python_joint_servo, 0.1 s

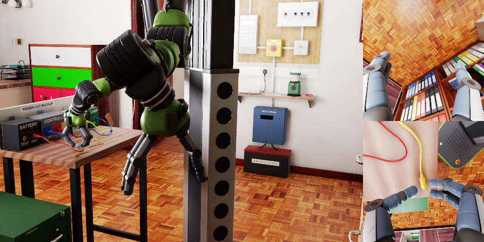R joints -16 -18 96 -37 -63 -107, 367 -197 838, -3 2 -100, -71 71 3, 21, tips 0 -19 130, 12 18 131, -12 19 130. L joints 58 33 61 -37 -113 -67, 316 716 1007, 0 0 -100, -100 0 0, 126, tips 0 75 145, 12 -74 147, -12 -74 147. Torso joints 795. Base. Camera 550 1373 1261, -37 -91 -20, -93 37 1
right.servo_j([-0.275, -0.306, 1.676, -0.652, -1.103, -1.861])
right.gripper.move(0.021)
right.move_thumb(0.000, -0.019, 0.130)
right.move_index(0.012, 0.018, 0.131)
right.move_middle(-0.012, 0.019, 0.130)
left.servo_j([1.017, 0.578, 1.066, -0.637, -1.976, -1.175])
left.gripper.move(0.126)
left.move_thumb(0.000, 0.075, 0.145)
left.move_index(0.012, -0.074, 0.147)
left.move_middle(-0.012, -0.074, 0.147)
torso.move(0.795)
base.move(0.000, 0.000, 0.000)

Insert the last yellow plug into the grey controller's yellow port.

right.servo_j([-0.280, -0.295, 1.652, -0.651, -1.093, -1.846])
right.gripper.move(0.020)
right.move_index(0.012, 0.018, 0.130)
right.move_middle(-0.012, 0.018, 0.130)
left.servo_j([1.017, 0.577, 1.068, -0.637, -1.976, -1.176])
